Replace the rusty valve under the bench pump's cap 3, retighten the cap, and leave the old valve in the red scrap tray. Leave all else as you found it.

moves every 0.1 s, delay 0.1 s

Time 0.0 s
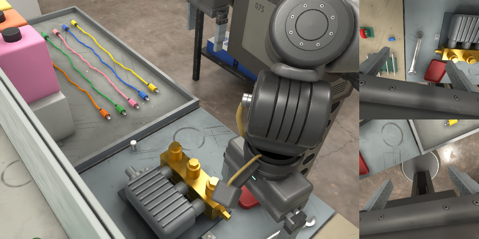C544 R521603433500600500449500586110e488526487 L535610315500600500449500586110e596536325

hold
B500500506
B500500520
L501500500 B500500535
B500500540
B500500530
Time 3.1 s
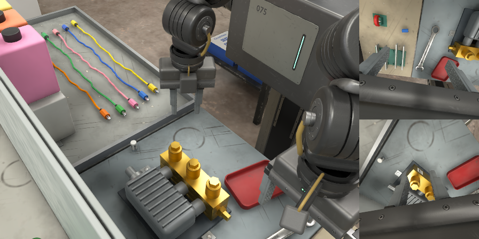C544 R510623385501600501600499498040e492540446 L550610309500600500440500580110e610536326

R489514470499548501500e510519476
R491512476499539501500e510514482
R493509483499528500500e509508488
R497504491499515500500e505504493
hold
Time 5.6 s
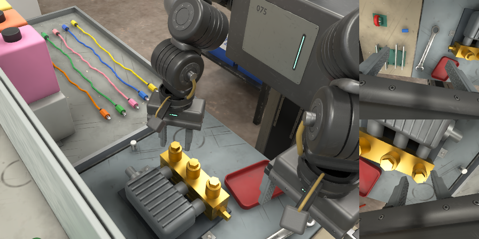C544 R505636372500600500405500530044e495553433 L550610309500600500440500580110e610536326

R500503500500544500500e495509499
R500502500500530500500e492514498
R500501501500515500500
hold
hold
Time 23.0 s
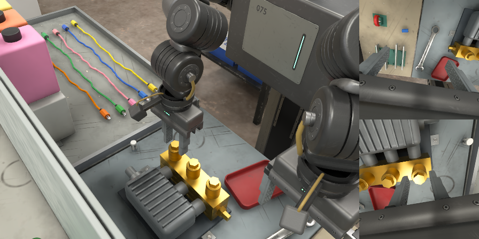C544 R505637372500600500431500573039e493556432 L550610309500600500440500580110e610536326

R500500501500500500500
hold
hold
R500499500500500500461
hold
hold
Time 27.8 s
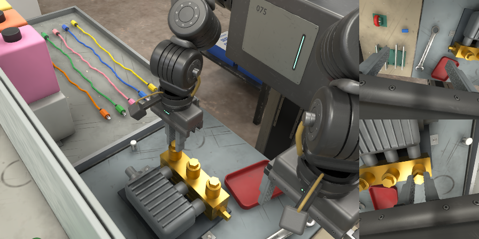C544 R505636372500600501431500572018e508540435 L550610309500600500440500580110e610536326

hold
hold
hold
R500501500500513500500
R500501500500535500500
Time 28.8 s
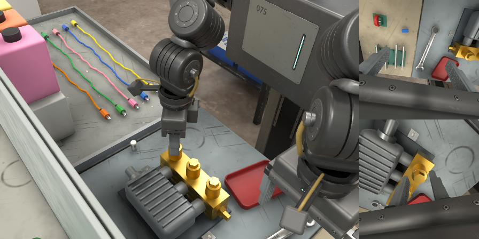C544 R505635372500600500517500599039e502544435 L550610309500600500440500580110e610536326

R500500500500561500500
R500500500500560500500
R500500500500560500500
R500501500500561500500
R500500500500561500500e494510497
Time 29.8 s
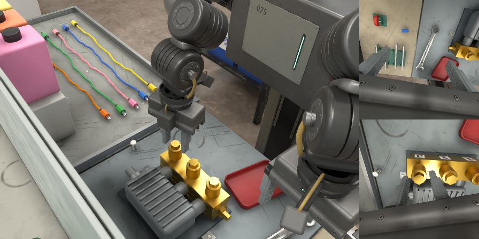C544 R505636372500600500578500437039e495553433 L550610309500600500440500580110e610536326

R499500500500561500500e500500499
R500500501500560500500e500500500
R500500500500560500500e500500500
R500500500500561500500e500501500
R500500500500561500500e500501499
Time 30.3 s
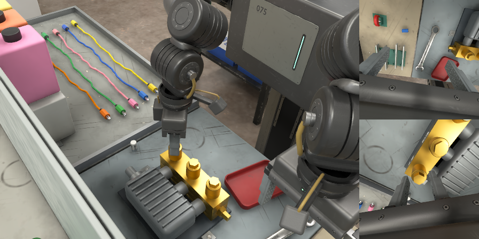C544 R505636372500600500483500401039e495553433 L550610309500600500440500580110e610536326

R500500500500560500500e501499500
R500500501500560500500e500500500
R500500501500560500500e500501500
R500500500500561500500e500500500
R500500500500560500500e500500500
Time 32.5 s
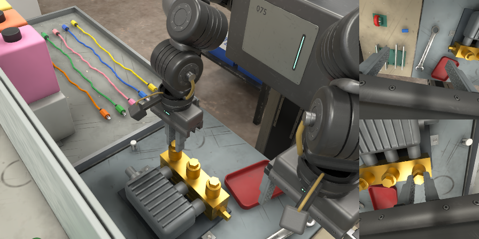C544 R505636372500600500428500569018e494555433 L550610309500600500440500580110e610536326

R500499500500441500500e509486504
R500499500500439500500
R500499500500439500500
R500499500500439500500
R500499500500439500500e512485503
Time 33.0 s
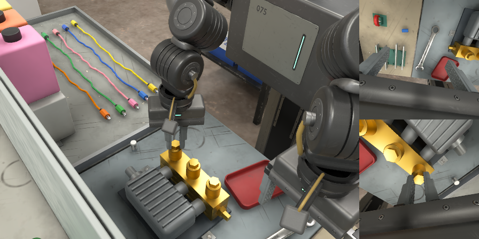C544 R505636372500600500402500479018e498549434 L550610309500600500440500580110e610536326

R500499500500439500500
R500499500500439500500e509491502
R500499500500440500500e502498501
R500498500500440500500e500499501
R500498500500440500500e501498501
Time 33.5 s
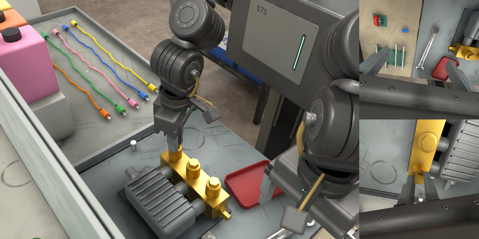C544 R505636372500600500470500405018e502544435 L550611309500600500440500580110e610536326

R500499501500439500500e501498501
R500499500500439500500e500499501
R500499500500440500500e500500500
R500500500500439500500e501499500
R500500501500440500500e501499501
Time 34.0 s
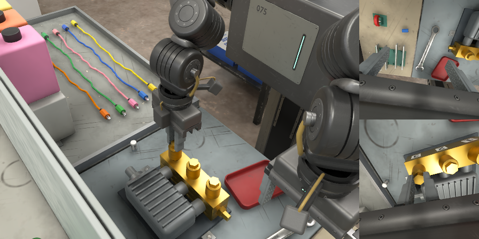C544 R505635372500600500568500426018e503543435 L550610309500600500440500580110e610536326

R500499500500440500500e500499501
R500499500500440500500e498501500
R500499500500439500500e499500500
R500499501500439500500e500499501
R500499501500439500500e501499501
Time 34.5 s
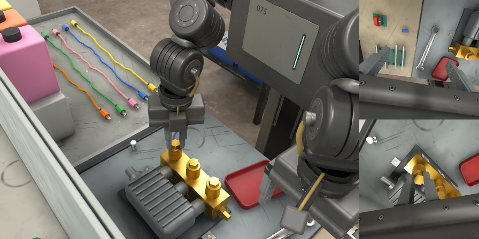C544 R505635372500600500598500521018e503543435 L550610309500600500440500580110e610536326

R500499501500440500500e500500500
R500499500500439500500e500500500
R500499500500439500500e502499500
R500499500500439500500e502499500
R500499500500440500500
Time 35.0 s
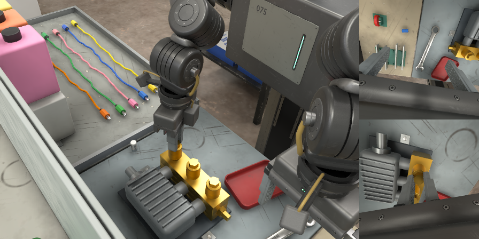C544 R505635372500600500530500595018e503543435 L550610309500600500440500580110e610536326

R500499500500440500500
R500499501500439500500
R500499501500451500500
R500499500500474500500
hold
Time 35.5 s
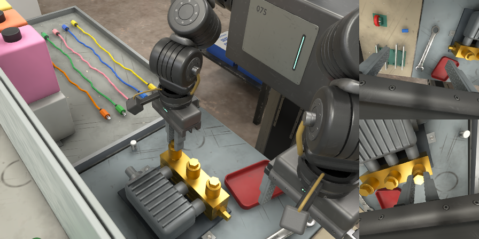C544 R505635372500600500436500577018e508539436 L550610309500600500440500580110e610536326

R500499500
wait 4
R500499501
hold
hold
hold
R500490500 L492503512500508500460
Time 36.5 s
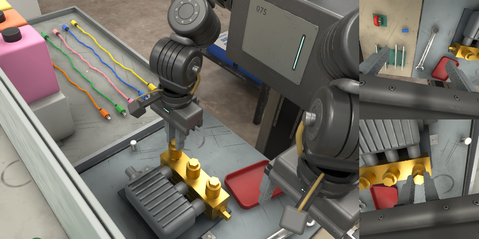C544 R505635373500600500431500573018e508539436 L550610309500600500440500580110e610536326

R500480501 L483506525500517500460
R500468506 L474509538500525500460
R498465515500502500500 L470510544500529500460e475496509
R496473530500504500500 L467512549500533500460e469495512
R495487545500506500500 L466512549500533500470e467496514
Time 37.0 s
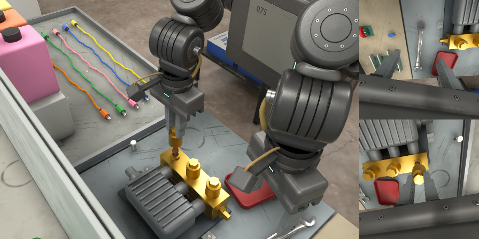C544 R505624375500600500432500573018e510533440 L541614322500600500467500594064e603535328

R495497553500507500500 L466513549500533500500e465498515
R494499555500508500500 L466513548500533500500e464499517
R494500554501508499500 L467513548501533501500e463500519
R495499553501508500500 L467512547501532501500
R495499553501507500500 L467512547501532500500
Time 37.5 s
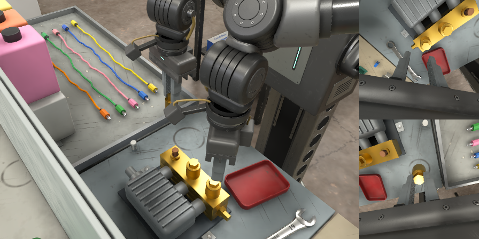C544 R502621399500600500442500581018e500523461 L524620346500600499524501597034e584534336

R495499553500507500500 L467513547500532500500
R495500554500507499500e475500547 L468518546500531501500e462506529
R495500554500508500500e469507548 L472524542500528501500
R494500552501508500500e471510548 L481533528500519500500
R494499547501507500500 L491537513500510500500
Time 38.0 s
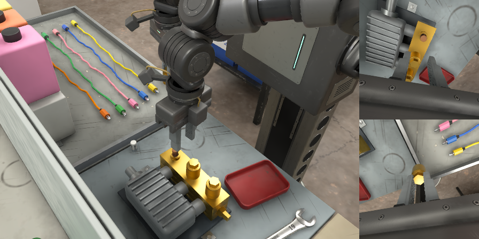C544 R499621426500600499453501588018e489521484 L507629369500600499571500571034e565537350

R496499537501505500500e486507537 L498533502
R499499526501504500500e487509526 L500522499
R500500514e490507513 L501511499
hold
L500500500
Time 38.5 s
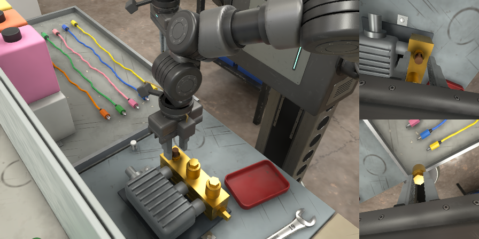C544 R497621443500600500460500592018e481525500 L505642372500600499577500564034e557544350

R501499499
hold
hold
L500499500500500500474
L500499499
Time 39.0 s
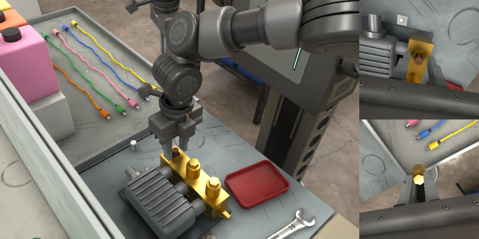C544 R497621443500600500460500592018e481525500 L505643372500600499577500564034e557544350

hold
L500500499
hold
hold
L500500500500500500494
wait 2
L500494500
L500486500
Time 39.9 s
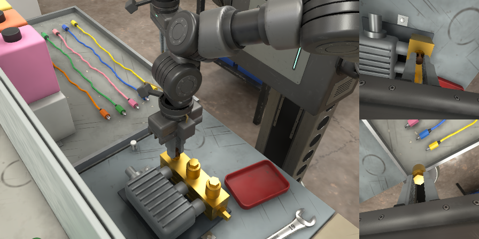C544 R497621443500600500460500592018e481525500 L505642372500600500577500564013e558544350

L500478500
L503472500
L513469497
L527473494
L539484490e535483483
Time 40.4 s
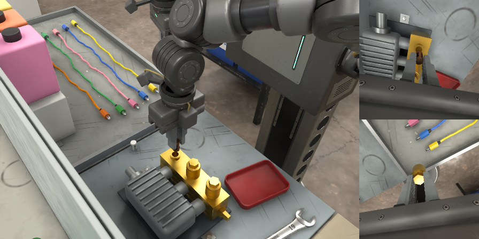C544 R497621443500600500460500592018e481525500 L506633372500600499577501564013e562539350

L548494487e539488477
L552502486e540493474
L552506487e538498474
L550515488e532504474
L546523489e525509475
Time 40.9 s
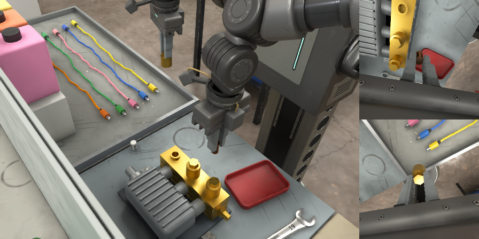C544 R497621443500600500460500592018e481525500 L529630366499600500577501564013e581534339

L538532491e514515477
L531536492e505519480
L522532495e499519484
L515523497e499514489
L508512499e499508494
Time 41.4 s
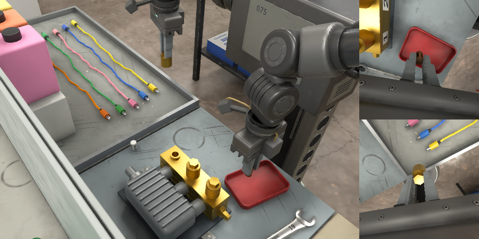C544 R497621443500600500460500592018e481525500 L547645362500600500577500564013e588541328

Le500503498
L500500500
hold
hold
L500511500
L500521500
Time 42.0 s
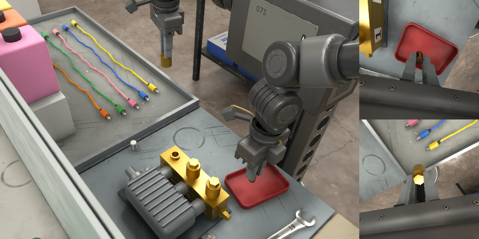C544 R497621443500600500460500592018e481525500 L549648361500600500577500564013e587543327

L500523500
L500516500
L500508500
Le499506496
hold
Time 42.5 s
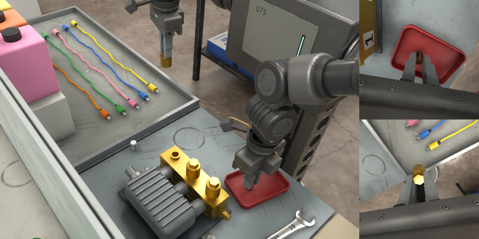C544 R497621443500600500460500592018e481525500 L549656361500600500577500564013e583549325

L500501500
hold
L500501500500500500520
hold
hold
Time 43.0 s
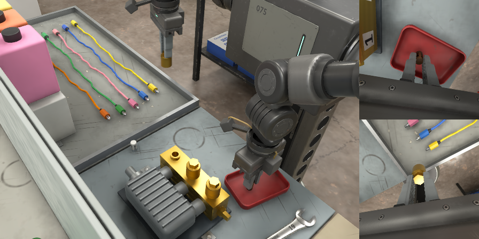C544 R497621443500600500460500592018e481525500 L549656361500600500577500564018e583550324

hold
hold
L500499500
L500491500
L500478500
L497466502
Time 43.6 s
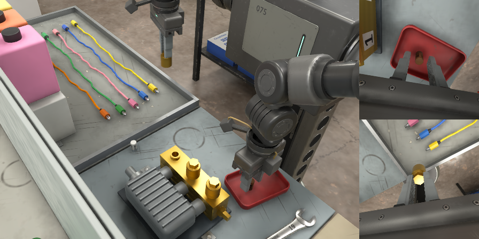C544 R497621443500600500460500592018e481525500 L549655361500600500577500564033e583550324

L490459505
L476465510e498476520
L460481516e475486525
L449495521e458497527
L445501523e454504528
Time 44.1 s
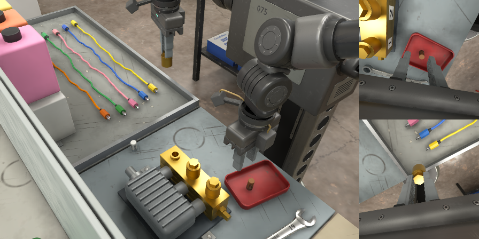C544 R497621443500600500460500592018e481525500 L540639365500600500577500564033e584539332

L445501523e456505530
L446500523e458507531
L446499524e460508533
L445500523e462510535
L445503523e463512538
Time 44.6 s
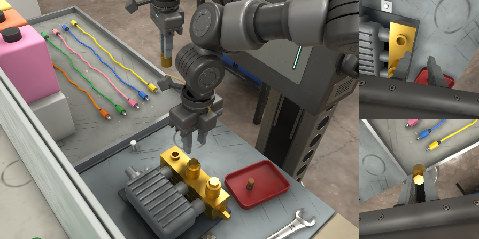C544 R497621443500600500460500592018e481525500 L513639376501600500577500564033e562542347

L446505522e464515539
L448512522e464521539
L452520520e466527537
L460524516e472528532
L469521512e479526524
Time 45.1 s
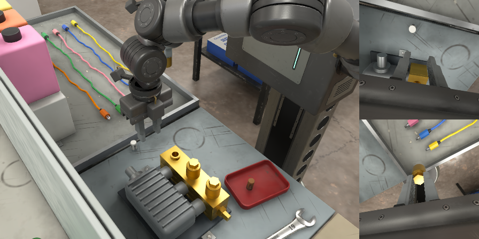C544 R497621443500600500460500592018e481525500 L486644387501600500577500564033e543551367

L481514507e486520514
L492507502
hold
hold
hold
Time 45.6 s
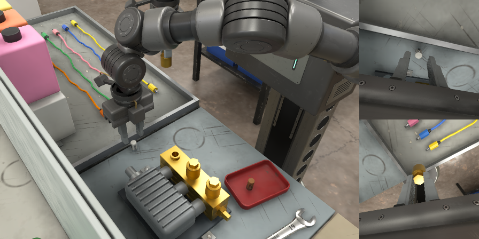C544 R497621443500600500460500592018e481525500 L477650391500600500577500564033e536559374

L500508499
L501516499
L501519499
L500513499
L500507499
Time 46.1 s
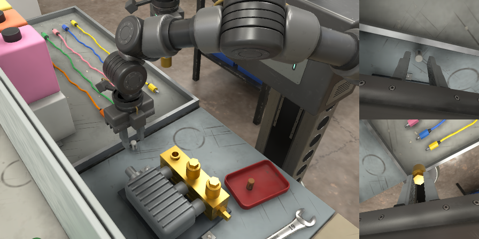C544 R497621443500600500460500592018e481525500 L478655390500600500577500564033e535562373

hold
hold
hold
L500500500500500500475
hold
hold
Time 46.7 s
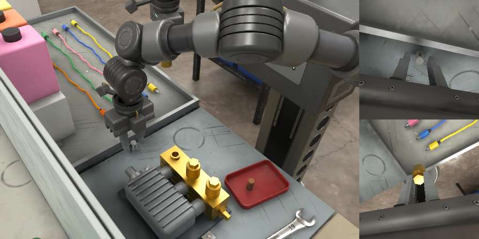C544 R497621443500600500460500592018e481525500 L478657390500600500577500564033e535564372

hold
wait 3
L501499500500500500494
hold
L500500500
hold
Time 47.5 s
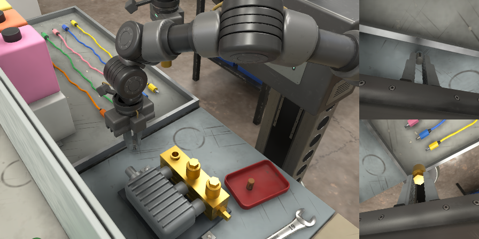C544 R497621443500600500460500592018e481525500 L478657390500600500577500564013e535563372

hold
hold
L500487500
L501474500
L504460498
L508454495
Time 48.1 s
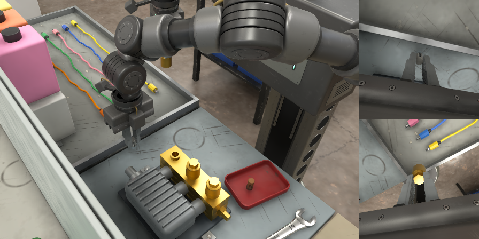C544 R497621443500600500460500592018e481525500 L477652390500600500577500564013e536561373

L513451491
L520455486
L530467480
L538480475
L543491471
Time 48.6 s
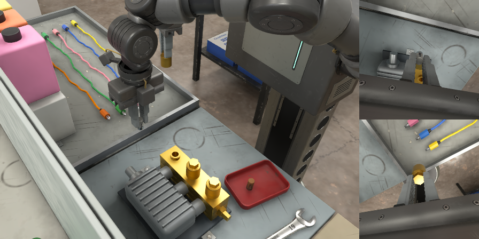C544 R497621443500600500460500592018e481525500 L486631385500600499577501564013e546546367

L542499471e533489460
L535510476e525497467
L524520484e514505475
L513522492
L504517498
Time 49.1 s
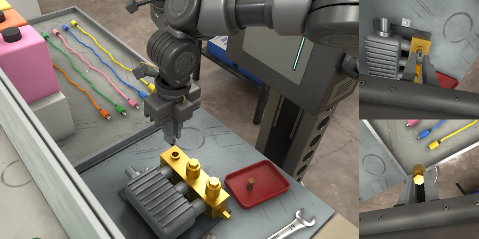C544 R497621443500600500460500592018e481525500 L504632373500600500577500564013e560542349

L500509500
hold
L500500500
hold
hold
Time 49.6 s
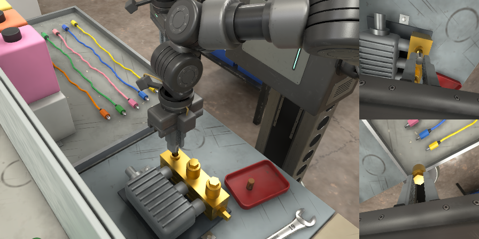C544 R497621443500600500460500592018e481525500 L505637372500600500577500564013e559545347

L500502500
L500504500
L501505500
L501505500
L500506500
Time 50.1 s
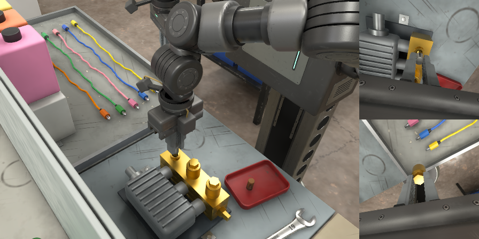C544 R497621443500600500460500592018e481525500 L505639372500600500577500564013e558546347

L500506500
hold
hold
hold
L500506500
L500510500
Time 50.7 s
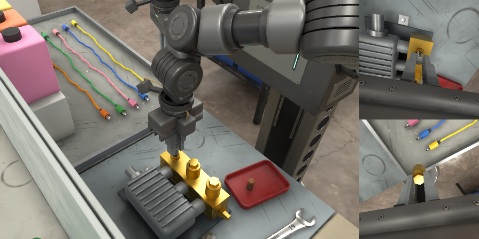C544 R497621443500600500460500592018e481525500 L505640372500600500577500564013e558547347

L501512500
L501513499
L501514499
L501514499
hold
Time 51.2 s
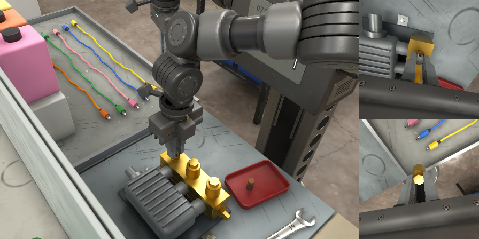C544 R497621444500600500460500592018e481525500 L505642372499600499577501564013e557548346

hold
L500507499501500499500
L500503499
L501501499
hold
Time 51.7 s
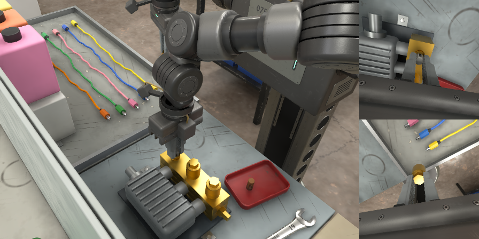C544 R497621443500600500460500592018e481525500 L505642372500600500577500564013e557549346

hold
hold
L500501500500500500520
L500500500
hold
R500500498 L500497500
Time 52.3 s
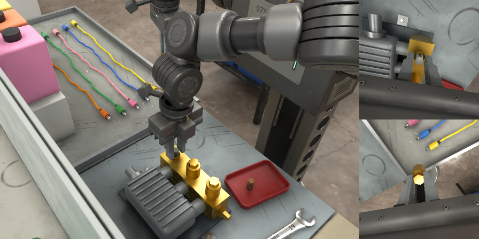C544 R497621443500600500460500592018e481525500 L505643372500600500577500564029e557549345

R501500488500498500500 L500485500
R503499475500496500500 L502471499e511480507
R505499461500494500500 L512461496500502500500
R506499452500494500500 L525461491500504500500
R506500448499493500500 L540471486500506500500
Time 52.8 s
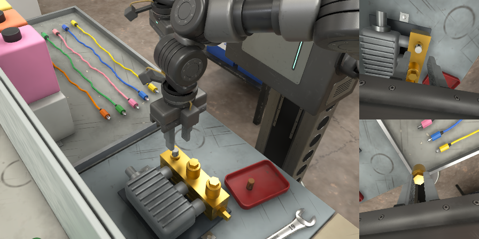C544 R498621432500600500455500589018e482525491 L508631371500600500578500563033e562542347

R506500446499493500500e514502453 L550484482500507500500
R506500446499492501500 L556492481500509499500
R506499447500492501500 L557493481500509499500
R506499448500492500500 L557493481500509499500e553493477
R505500447499493500500 L556493481500509500500e556494480
